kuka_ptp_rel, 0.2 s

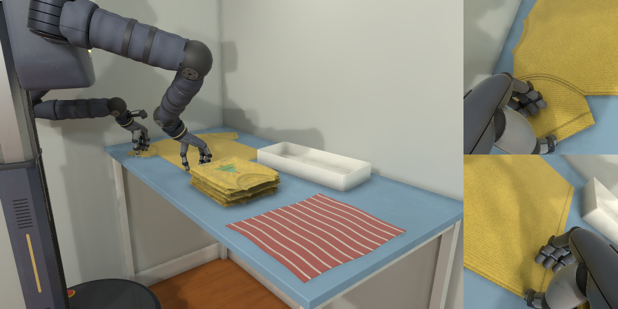R joints 73 16 -128 105 -164 63 -68, 426 -13 19, 0 0 -100, 97 25 0, 38, tips 15 21 124, 21 73 125, 4 74 125, -12 74 122, -28 76 109. L joints -36 9 -12 128 -34 -76 69, 271 266 19, 0 0 -100, -64 -77 0, 38, tips 15 -21 124, 21 -73 125, 4 -74 125, -12 -74 122, -28 -76 109. Torso joints 802. Base. Camera 157 -1197 442, 31 90 -30, 94 -33 -2

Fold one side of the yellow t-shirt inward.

R: PTP_REL {A1 0.39, A2 -0.59, A3 -0.89, A4 -0.37, A5 0.02, A6 -0.39, A7 0.95}
R: GRIP(37.7)
L: PTP_REL {A1 0.41, A2 1.79, A3 -1.08, A4 -0.43, A5 0.39, A6 -0.72, A7 1.88}
L: GRIP(37.7)
